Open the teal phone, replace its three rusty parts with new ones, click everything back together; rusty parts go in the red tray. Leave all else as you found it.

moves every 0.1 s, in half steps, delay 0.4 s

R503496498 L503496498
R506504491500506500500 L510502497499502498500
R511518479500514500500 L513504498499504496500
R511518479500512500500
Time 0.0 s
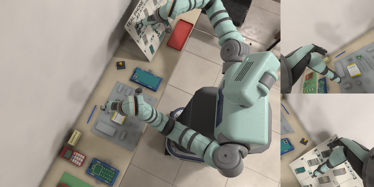C573 R507752404500600500402500518081t513490603i518589604m503590605e586740437 L470752305500600500598500483081t513510603i518411604m503410605e529769288

hold
R502498496 L503498498
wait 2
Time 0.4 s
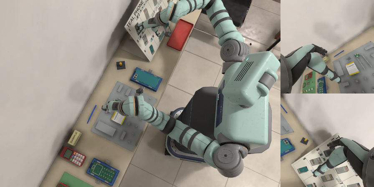C573 R508754402501600500403501523081t513490603i518589604m503590605e586740438 L471753305502600499598498481081t513510603i518411604m503410605e530769289

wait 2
R504494495 L504494495
L505494494
hold
R503496498
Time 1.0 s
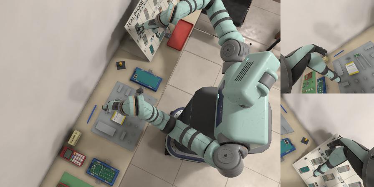C573 R509756401501600500403501524081t513490603i518589604m503590605e586740438 L471753305502600499598498481081t513510603i518411604m503410605e531769290

hold
E501500
E515495
E542485
E573475
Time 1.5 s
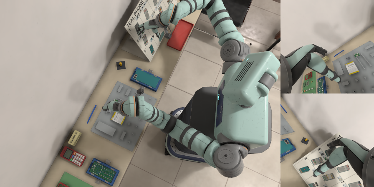C573 R509755401501600500403501524081t513490603i518589604m503590605e586740438 L472753304502600499598498481081t513510603i518411604m503410605e531769290

E592468
E590469
E567477
hold
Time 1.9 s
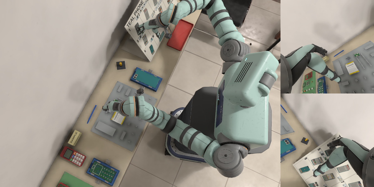C573 R509755401501600500403501524081t513490603i518589604m503590605e586740438 L472753305502600499598498481081t513510603i518411604m503410605e531769290

L502496498
hold
hold
hold
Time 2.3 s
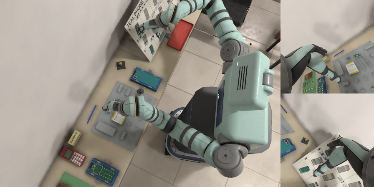C573 R509755401501600500403501524081t513490603i518589604m503590605e586740438 L472753305502600499598498481081t513510603i518411604m503410605e531769290

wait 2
R501504496e507480503 L502504498e501506504
R499520496e517458507 L498526498500500498500e497524505
R500536498e519464507 L494554499499500496500e492548501
R500542500e515484504 L488572500499500494500e489562498
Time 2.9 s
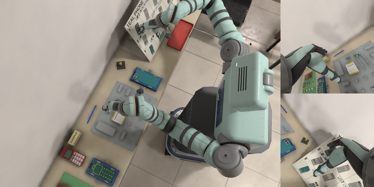C573 R509755401501600500403501524081t513490603i518589604m503590605e586740438 L471752305502600499598498481081t513510603i518411604m503410605e531769290

R500538500e510498500 L488572500499502494500e490560500
R504524497500500500500e506502499 L492554499499500494500e490548504
R508504497e506498499 L500524498e492524503
Re502496500 L504502497500500500500e498506498
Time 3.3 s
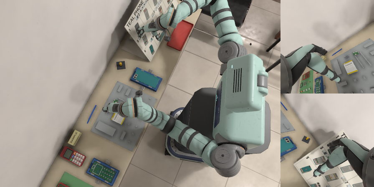C573 R509762401501600500403501525081t513490603i518589604m503590605e589733439 L470762305505600499598495481081t513510603i518411604m503410605e531775291

hold
hold
hold
hold
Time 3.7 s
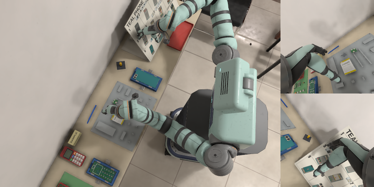C573 R509767401501600500403501525081t513490603i518589604m503590605e591732439 L468772305508600498598492481081t513510603i518411604m503410605e529785292

B500503492
L504496497 B501509477
B501516460
B502521447
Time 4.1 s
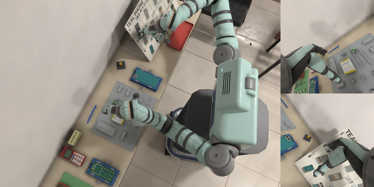C573 R509766401501600500403501525081t513490603i518589604m503590605e592732439 L469772305508600498598492481081t513510603i518411604m503410605e529785292

B502524441
B502524440
B502521447
B502516460
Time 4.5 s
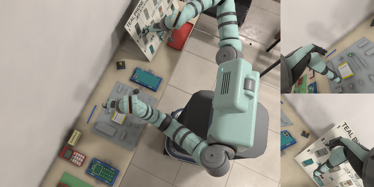C573 R517767405501600500406501533081t513490603i518589604m503590605e600732436 L468772313508600497596492472081t513510603i518411604m503410605e528785294

B501509476
hold
hold
hold
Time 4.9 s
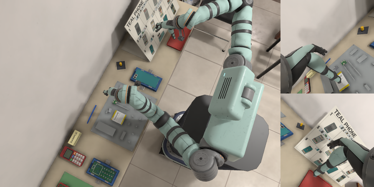C573 R532766409501600500413501548081t513490603i518589604m503590605e620732426 L469772327507600496590492456081t513510603i518411604m503410605e524785298

hold
hold
hold
hold
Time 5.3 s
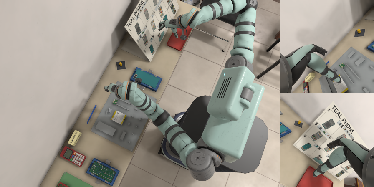C573 R535767410501600500414501551081t513490603i518589604m503590605e625732423 L469772330507600496588492454081t513510603i518411604m503410605e524784300

hold
hold
hold
hold
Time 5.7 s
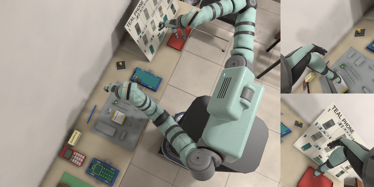C573 R535767410501600500414501551081t513490603i518589604m503590605e625732423 L469772329507600496588492454081t513510603i518411604m503410605e524785300

L501492497501500502500
L502476508505504506500
L503446525512510516500e470488488
L509416542517518527500e449480478
L525394557521526534500e436468469
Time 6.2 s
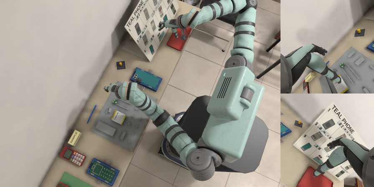C573 R535767410501600500414501551081t513490603i518589604m503590605e625732423 L469772330507600496588492454081t513510603i518411604m503410605e524785300

L551388569520536537500e426454460
L578400574515546535500e417442451
L597436569505552529500e414432441
L605486552491552518500e417422429
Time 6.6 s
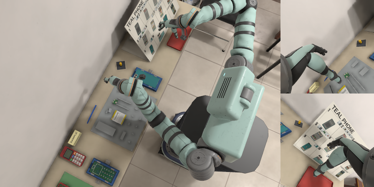C573 R535767410501600500414501551081t513490603i518589604m503590605e625732423 L470758338491599505583510445081t513510603i518411604m503410605e518782298

L598538524477546502500e424412421
L576580488465534488500e436408413
L546606453457516474500e450410411
L521610423453500463500e465412408
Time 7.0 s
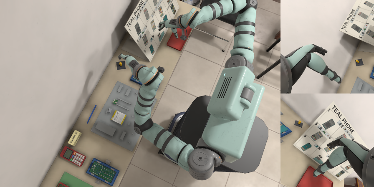C573 R535767410501600500414501551081t513490603i518589604m503590605e625732423 L487741354471594518555532423081t513510603i518411604m503410605e501769289

L503602405455484457500e476420409
L495582398461472456500e487432417
L493560406470468461500e495446429
L494540423478470468500e500456440
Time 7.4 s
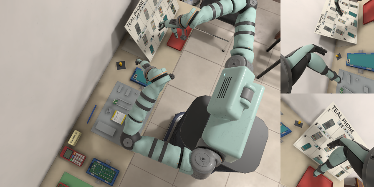C573 R535767410501600500414501551081t513490603i518589604m503590605e625732423 L501760349483598495540503408081t513510603i518411604m503410605e487749271

L497524444486476476500e502472459
L500510467491484486500e501488479
Le500498496
L501498497499500498500
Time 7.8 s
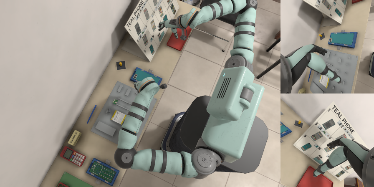C573 R535767410501600500414501551081t513490603i518589604m503590605e625732423 L501777328515594470553467422081t513510603i518411604m503410605e484734253

hold
L501498497500500500500
R501500493500502500500
R505512482500510500500
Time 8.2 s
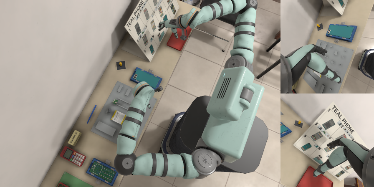C573 R535767410501600500414501551081t513490603i518589604m503590605e625732423 L501780322526591467557458429081t513510603i518411604m503410605e484730247

R508528470500520500500
R507542459500528500500
R508550452500532500500
R509550449501532502500
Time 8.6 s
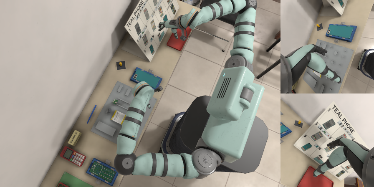C573 R535767409501600500415501552081t513490603i518589604m503590605e624732423 L501780322526591467556458429081t513510603i518411604m503410605e484730247

R511548453501532502500
R510540460500528500500
R505528469500520500500
R503512483500510500500
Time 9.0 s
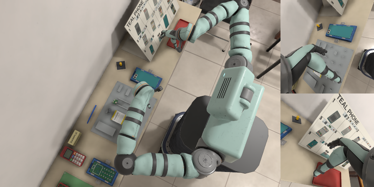C573 R536778400501600500428501569081t513490603i518589604m503590605e617737425 L501780322526591467556458429081t513510603i518411604m503410605e484730247

hold
hold
hold
hold
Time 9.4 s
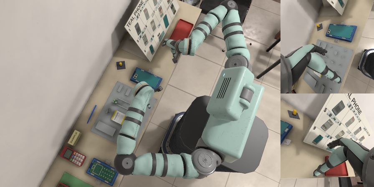C573 R537786393500600500441500581081t513490603i518589604m503590605e606742426 L501780322526591467556458429081t513510603i518411604m503410605e484730247

hold
R501498497
hold
hold
hold
hold
Li501500500
Lm501500500
Li502500500m502500500
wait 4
Rt503500500m500499500
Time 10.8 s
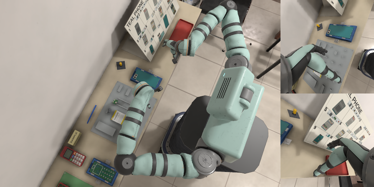C573 R537786393500600500442500581081t513490603i518589604m503590605e605742426 L501780322526591467556458429081t513510603i520411604m505410605e484730247

Rt516512501m500486500
Rt514524501m500475500
Rt509536500m499480502
Rt502543495m500476495
Rt500544484m501477492
Rt500542474m501478490
Rt500530476m501480488
